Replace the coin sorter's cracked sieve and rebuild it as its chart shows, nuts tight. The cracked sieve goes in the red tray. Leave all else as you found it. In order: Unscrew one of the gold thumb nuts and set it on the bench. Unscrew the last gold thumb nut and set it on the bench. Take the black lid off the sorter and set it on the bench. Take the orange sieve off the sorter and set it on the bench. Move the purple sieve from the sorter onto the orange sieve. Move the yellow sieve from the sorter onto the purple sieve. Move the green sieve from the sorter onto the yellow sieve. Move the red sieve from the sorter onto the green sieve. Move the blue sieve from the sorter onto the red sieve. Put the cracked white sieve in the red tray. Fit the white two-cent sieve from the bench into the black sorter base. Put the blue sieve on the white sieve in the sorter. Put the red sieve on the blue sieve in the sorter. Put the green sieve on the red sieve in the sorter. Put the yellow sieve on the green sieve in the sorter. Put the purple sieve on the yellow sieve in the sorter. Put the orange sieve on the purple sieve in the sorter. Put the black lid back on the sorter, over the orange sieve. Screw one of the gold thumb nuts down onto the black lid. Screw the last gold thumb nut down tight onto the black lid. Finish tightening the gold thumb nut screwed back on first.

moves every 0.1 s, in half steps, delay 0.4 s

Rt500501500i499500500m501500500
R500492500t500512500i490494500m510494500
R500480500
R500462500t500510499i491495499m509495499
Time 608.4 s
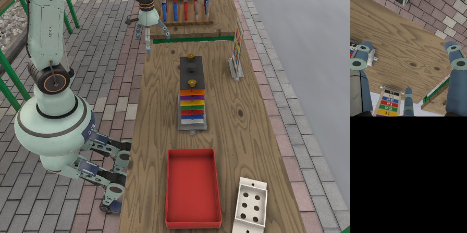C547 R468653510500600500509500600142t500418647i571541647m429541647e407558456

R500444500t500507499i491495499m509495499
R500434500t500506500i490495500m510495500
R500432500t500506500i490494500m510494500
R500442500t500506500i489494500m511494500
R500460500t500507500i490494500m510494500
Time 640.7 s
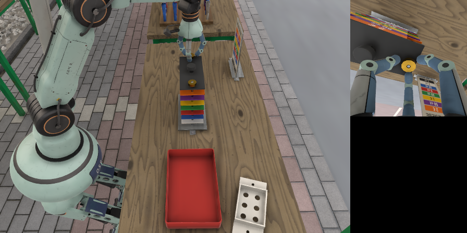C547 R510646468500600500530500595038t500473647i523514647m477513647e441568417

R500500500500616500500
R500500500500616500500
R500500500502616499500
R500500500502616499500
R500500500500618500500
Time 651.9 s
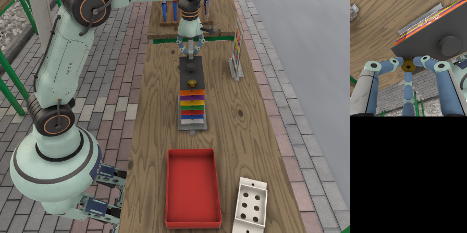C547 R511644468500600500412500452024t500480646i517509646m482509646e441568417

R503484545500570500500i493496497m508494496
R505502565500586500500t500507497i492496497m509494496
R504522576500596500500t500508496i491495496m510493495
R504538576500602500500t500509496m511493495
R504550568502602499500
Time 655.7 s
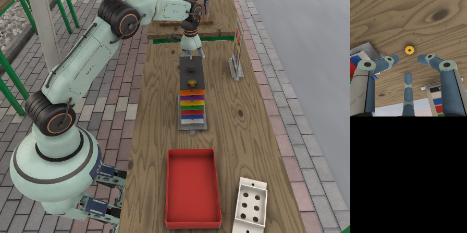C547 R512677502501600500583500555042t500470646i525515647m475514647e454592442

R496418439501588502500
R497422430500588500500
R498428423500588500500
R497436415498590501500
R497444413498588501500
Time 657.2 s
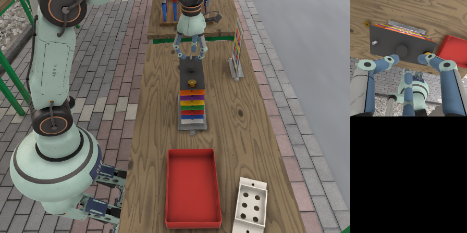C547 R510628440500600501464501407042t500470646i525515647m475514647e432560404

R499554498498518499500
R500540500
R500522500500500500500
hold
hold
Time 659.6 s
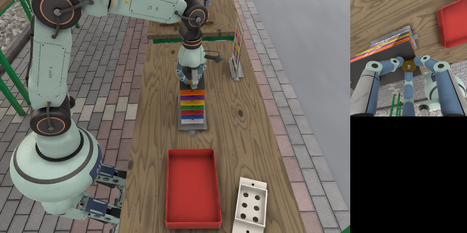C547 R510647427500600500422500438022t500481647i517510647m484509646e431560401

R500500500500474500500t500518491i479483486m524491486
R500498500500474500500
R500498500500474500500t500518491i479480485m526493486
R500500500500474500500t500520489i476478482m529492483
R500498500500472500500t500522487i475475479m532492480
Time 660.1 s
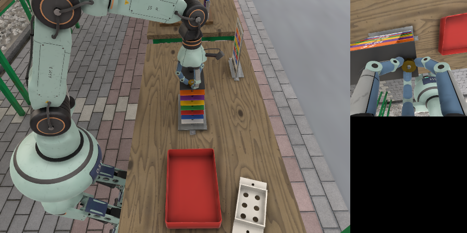C547 R510647428500600500438500422022t500481646i515512646m483506646e431560401

R500498500500472500500t500523487i474474478m534493479
R500498500500472500500i475472478m534494479
R499498498500470500500i476470477m535496479
R501498498500468500500i478469478m535497479
R501498498500466500500m535499479
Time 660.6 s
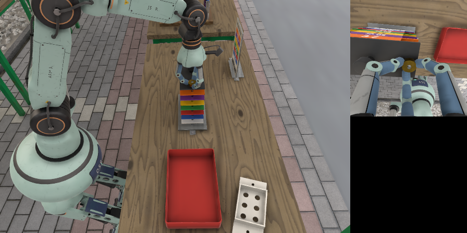C547 R510647428500600500459500409021t500482646i514514646m483503645e431560401

R501498498500466500500i479467477m535500479
R502498499500478500500
Rt499523487i479466477m536501479
hold
R504498499500498500500
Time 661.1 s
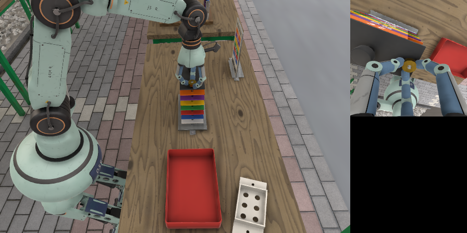C547 R510647428500600500486500401021t500482646i512516646m483502645e430559401

Ri470476476m531494480
Ri462486476m526489482
R504502499500500500500i459494478m519478482
hold
hold
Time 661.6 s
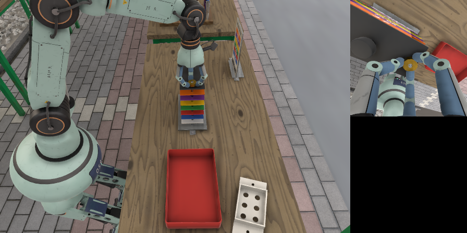C547 R509647428500600500496500400022t500483645i525500646m491512644e430559401

hold
Ri460492477m521481482
R502500499500500500500
hold
Ri460491477m522482481
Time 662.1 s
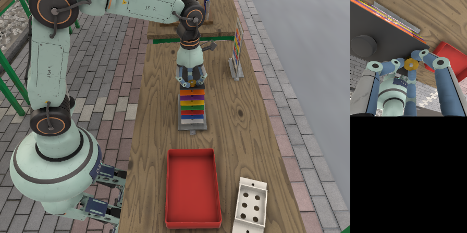C547 R508647428500600500496500400022t500484645i526499646m493513644e430559401

hold
R500500500500500500500
hold
Ri460490477m522483482
hold
R502500499500498500500t500520489i462491478m521484483
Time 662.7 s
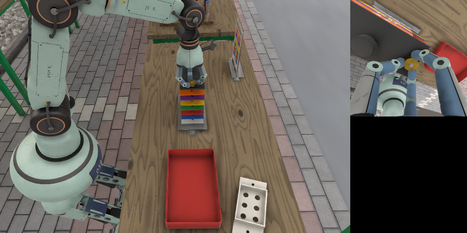C547 R508647428500600500497500400022t500484645i526499646m493513644e429559400

R506498498501466502500t500514493i469494485m514488489
R512498498501424502500t500510496i474496490m510491494
R513498500500398500500m510491493
R509498501500392500500t500511495i476492489m515493491
R507500502500390500500t499510495i479490489m517496491
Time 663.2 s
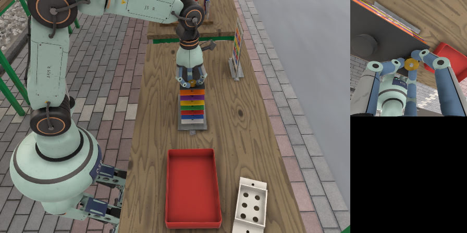C547 R508647428501600500501500400022t500484645i526499646m493514644e429559400

R507500502500392500500i481488490
R506498505500392500500t499509496i482488490m516497492
R506498505500392500500t499509496i482489491
R504498507500390500500t499509496i482490491m515496493
R502498508500392500500t499509496
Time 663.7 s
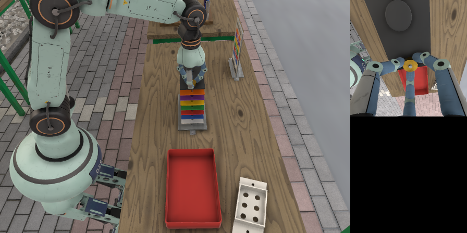C547 R509647427500600500581500442023t500483646i523504647m487512645e430559401

R500498508500392500500t499509496i483491492m514496493
R500498508501390502500
R499498509501390502500t499509496i484492492
R496498507501390502500t499509495
R494498508501390502500t499509495
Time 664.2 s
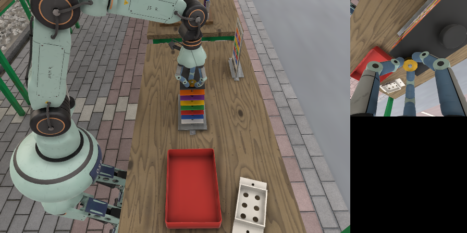C547 R510647426500600499593500537023t500482646i524502647m488512645e430559401

R494498506501392502500t499509495
R493498504500392500500t499510496m515497493
R492498502500392500500t499510496
R492498502501392502500t499510496i484492493
R492498500499390502500t499510496
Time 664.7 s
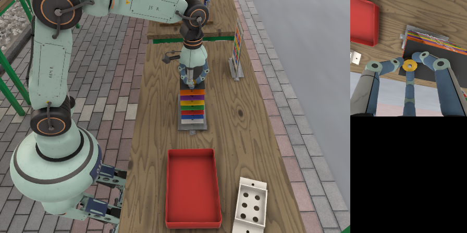C547 R511647427500600500517500599023t500481646i523503647m487511645e431560401

R492498500498392501500t499510496
R493498498498392501500t499510496
R493498496501392502500t499510495
R494498495501394502500t499510495
R496498495498428501500t499510495
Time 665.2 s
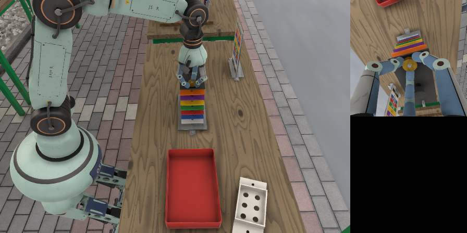C547 R511646428500600500425500566023t500481646i524502647m487511645e431560401

R496498495498470501500t499510496
R496498495500494500500t499509496
Rt499510496
R499500498t499510496
Rt499510495
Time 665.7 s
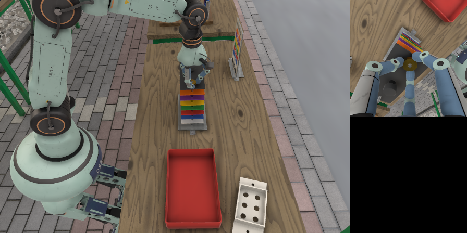C547 R510646428500600500400500491023t500482646i524502647m488512645e431560401

Rt499509496
Rt499509496
R499500498t499509496i483492492
Rt499509496
Rt499509496
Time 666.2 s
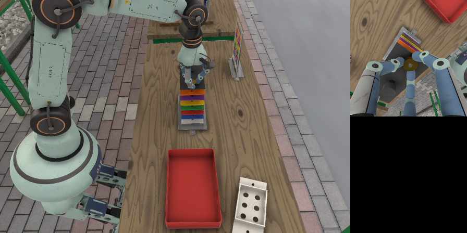C547 R510647429500600500401500490023t500482646i524502647m489512645e431560401

R499500498t499509496
Rt499509496i482493492
R499498496t499505498i490496496m507497497
R498498492500502500500t500501500i499500500m501500500
R497498490500524500500t500498500i501501500m498501500
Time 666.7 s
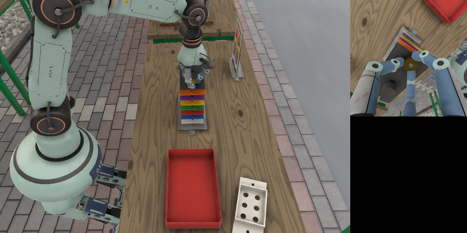C547 R510647429500600500401500490023t500482646i525501647m490513645e431560401

R498498492500568500500t500496500i503502500m497502500
R498498494500600500500t500493500i505506500m493503500
R499498498500610500500t500493499i501508499m490502500
R500500500500610500500t500495500i498508500m490500501
R500502500500612500500i496506500m494499501
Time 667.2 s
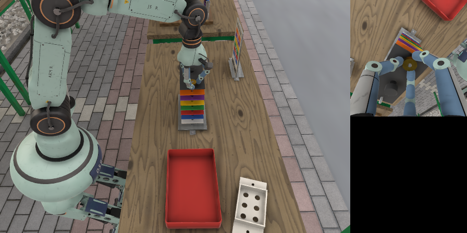C547 R510646428500600500400500504028t500479647i526502647m487514646e431559401

R500500500500612500500i497504500
R500500500500612500500m500499500
R500500500500612500500m500499500
R500500500502612499500
R500500500502614499500i500501500
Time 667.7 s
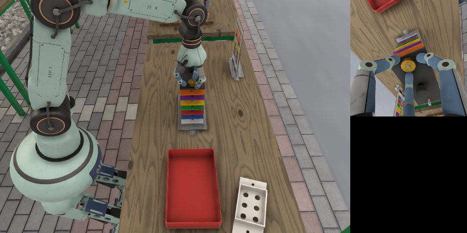C547 R510646427500600500452500588040t500472646i525512647m476515646e430559401

R500500500500612500500
R500500500500612500500
R500500500500612500500
R500500500500614500500
R500500500500612500500
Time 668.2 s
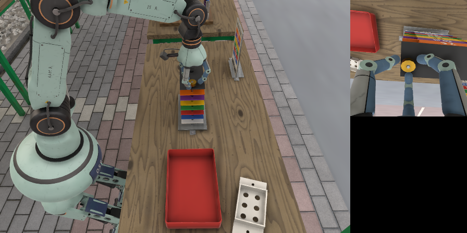C547 R510646427500600500552500585039t500472646i524513647m476514646e430559401

R500500500500612500500
R500500500501612498500
R500500500501610498500
R498500501500612500500
R500500500500614500500
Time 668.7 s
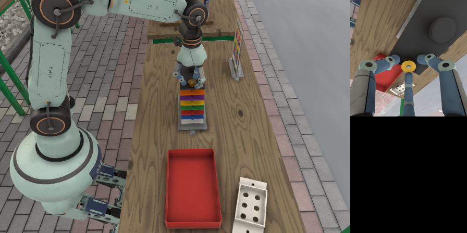C547 R510646428500600500600500496040t500472646i524514647m476514646e431560401

R500500500500610500500
R500500500500612500500
R500500500500614500500
R500500500499612498500
R500500500499612498500
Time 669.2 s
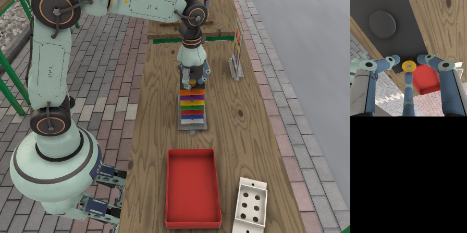C547 R510646428500600500547500412040t500472646i524514647m476514646e430559401

R500500500502612499500
R500500500502614499500
R500500500500590500500
R500500500500546500500
R500500500
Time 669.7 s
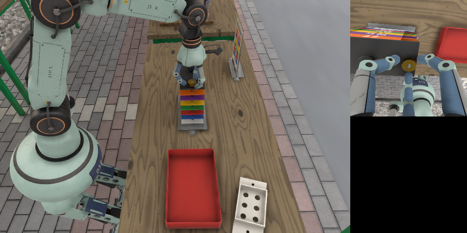C547 R510646428500600500446500416040t500472646i524514647m476514646e430559401

hold
R500500500500500500500
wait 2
R500500500500498500500t500510500i490494500m509495500
R500500500500496500500t500512500m510494500
R500500500500496500500t500502500i497498499m502499500
R500500500500496500500t500503498i494496496m505497497
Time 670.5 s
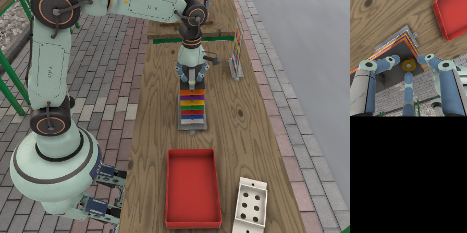C547 R510646428500600500411500454040t500472646i524514647m476514646e430559401

R500500500500496500500t500507496i489494494m509495495
R500500500500488500500m510494495
R500498500500452500500t500505498i492495496m507496497
R500498500500412500500t500505498i492494496
R501498502500392500500
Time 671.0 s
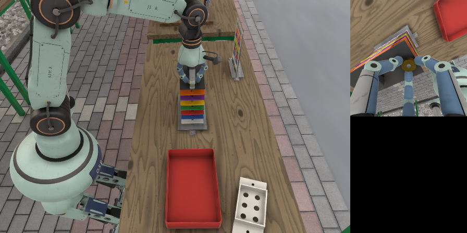C547 R510646427500600500413500451027t500478646i519511647m482511646e430559401

R501498502500388500500t500506497i491493495m509496496
R501498502500388500500t500507497i490492495m510495495
R501498502500388500500t500508497i489491494m511494495
R499498502500388500500
R499498502500390500500t500507497
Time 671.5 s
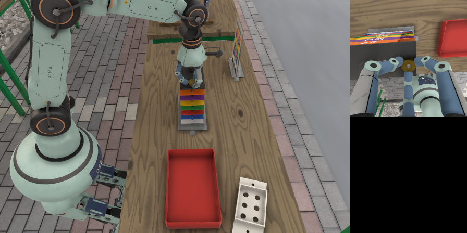C547 R510646427500600500452500412024t500480646i517511646m483510646e430559401

R499498502500388500500
R498498501500388500500
R498498501500390500500
R499498502500388500500
R499498502498388501500
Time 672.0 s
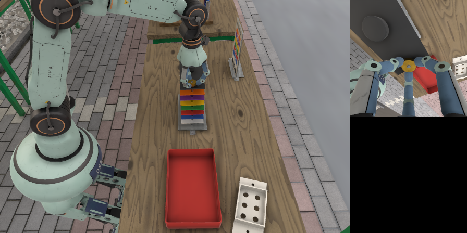C547 R510646427500600500552500415023t500481646i517511646m483510646e430559401

R499498502498390501500
R498498501501390502500i490490494m512495494
R498498501501388502500
R498498501500388500500
R498498501500388500500
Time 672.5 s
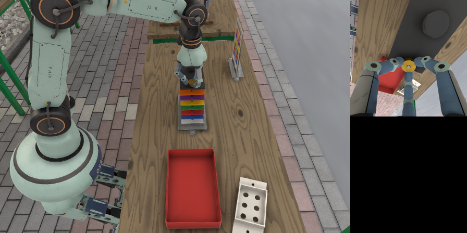C547 R510646427500600500600500503023t500480646i516511646m483510646e430559401

R498498501498386501500
R498498501498390501500
R498498501500388500500
R498498499500390500500
R498498499500388500500
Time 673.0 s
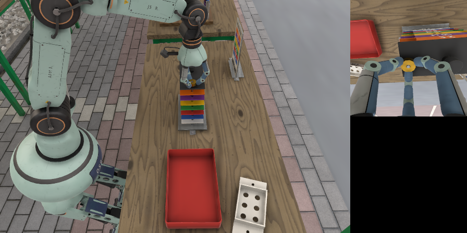C547 R510646427500600500547500588023t500480646i516510646m483510646e430559401

R500498500498388501500
R500498500498388501500
R500498500500388500500
R500498500500388500500
R500498500500396500500
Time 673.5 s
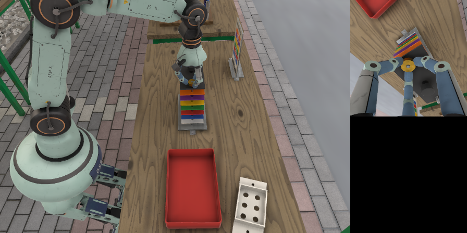C547 R510646428500600500448500586023t500479646i517510646m483510645e430559401

R500498500500434500500i490491495m510495496
R500498500500476500500
hold
hold
R500500500500502500500t500504498i494495497m505497497
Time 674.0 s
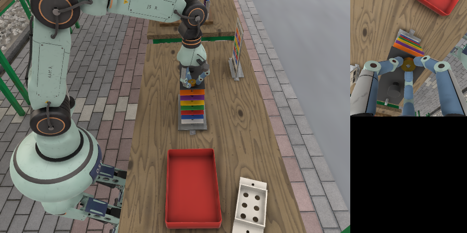C547 R510646428500600500400500501023t500480646i517510646m484510645e430559401

R500500500500510500500t500501500i499500500m500500499
R502498499500548500500t500498500i502501500m498501500
R502498499500590500500t500496500i504502500m496502500
R500500500500608500500t500495500i504503500m496501500
R498502501500612500500i503502500m497501500
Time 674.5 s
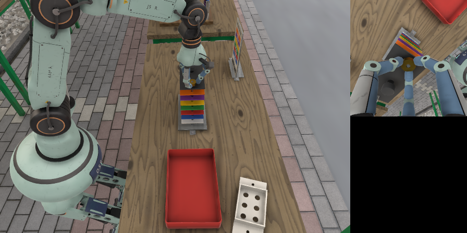C547 R510646427500600500400500490024t500479646i518510646m484510646e430559401

R500502500500612500500i503502500m497502500
R500500500500612500500m497501501
R500500500500610500500t500499500m498501501
R500500500500612500500
R500500500500612500500i500501500
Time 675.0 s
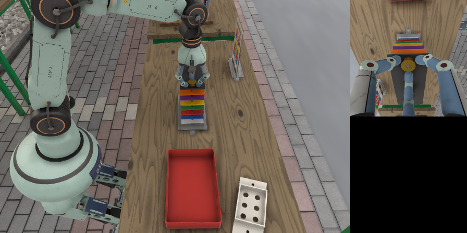C547 R510646427500600500422500562034t500474646i522512647m479512646e430559401

R500500500499612498500
R500500500499612498500
R500500500502612499500
R500500500502614499500
R500500500500612500500
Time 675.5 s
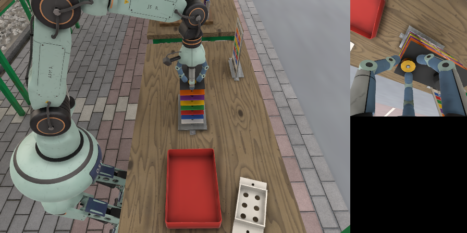C547 R510646427500600500515500599038t500473646i524513647m477514647e431559401

R500500500500612500500
R500500500500612500500
R500500500500612500500
R500500500501612498500
R500500500501610498500
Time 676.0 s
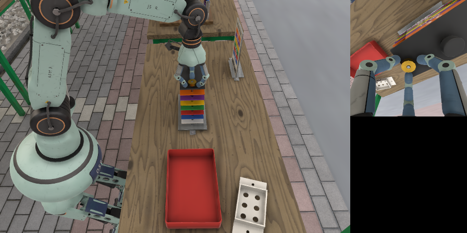C547 R510646428500600500593500536038t500473646i524514647m477514647e430559401

R500498500500612500500
R500500500500612500500
R500500500500612500500
R500500500500610500500
R500500500500610500500
